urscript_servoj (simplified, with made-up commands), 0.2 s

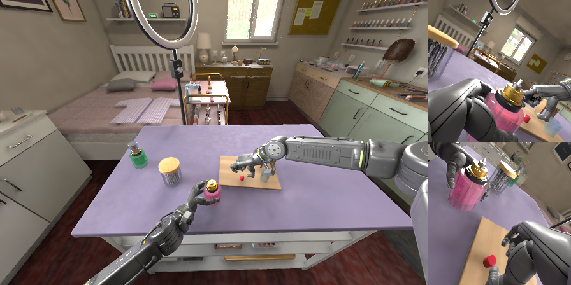R joints 99 45 -116 98 109 -34 -25, 545 -115 37, 0 0 -100, 40 92 0, 24, tips 13 14 90, 13 65 91, 5 37 62, -8 34 55, -17 33 50. L joints 5 33 -45 125 -23 -30 126, 461 2 49, 35 -91 -23, -94 -33 -10, 56, tips 13 -5 104, 17 -73 105, 3 -73 105, -11 -74 102, -23 -72 92. Torso joints 698. Base. Camera 160 3 518, 78 0 -62, 0 -100 0
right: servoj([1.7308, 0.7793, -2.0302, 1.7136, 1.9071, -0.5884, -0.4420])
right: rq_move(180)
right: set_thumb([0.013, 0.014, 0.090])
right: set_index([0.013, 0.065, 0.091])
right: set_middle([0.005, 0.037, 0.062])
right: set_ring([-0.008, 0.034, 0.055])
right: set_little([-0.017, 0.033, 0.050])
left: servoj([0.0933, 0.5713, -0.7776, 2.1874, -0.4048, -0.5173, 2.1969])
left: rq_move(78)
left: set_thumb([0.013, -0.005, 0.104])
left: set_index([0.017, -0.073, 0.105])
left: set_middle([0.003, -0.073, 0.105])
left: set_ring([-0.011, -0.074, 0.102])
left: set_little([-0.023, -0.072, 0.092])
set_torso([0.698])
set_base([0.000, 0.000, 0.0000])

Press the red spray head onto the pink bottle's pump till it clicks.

right: servoj([1.7315, 0.7786, -2.0305, 1.7133, 1.9070, -0.5881, -0.4411])
right: rq_move(179)
right: set_index([0.014, 0.065, 0.091])
right: set_ring([-0.008, 0.034, 0.056])
left: servoj([0.0932, 0.5720, -0.7774, 2.1885, -0.4045, -0.5178, 2.1971])
left: rq_move(125)
left: set_thumb([0.014, -0.040, 0.097])
left: set_index([0.017, -0.055, 0.103])
left: set_middle([0.003, -0.065, 0.104])
left: set_ring([-0.010, -0.069, 0.102])
left: set_little([-0.024, -0.071, 0.092])
set_base([0.000, 0.000, -0.0003])
